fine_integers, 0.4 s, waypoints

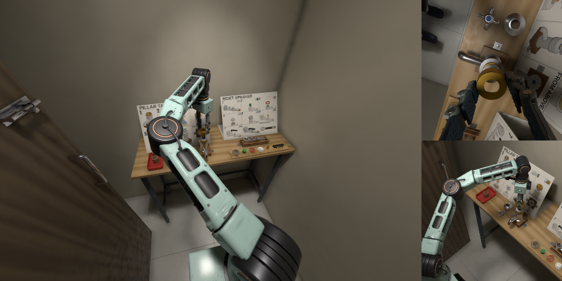R 634 32 193, 0 1 -100, 81 59 0, 47. Base. Camera 2 118 672, 73 -15 -67, -20 -98 0
63373,3150,19300,-14140,-27978,-41,4743,0,0,0

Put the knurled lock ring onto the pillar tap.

63411,3159,18253,-14174,-27948,-54,3769,12,9,-1
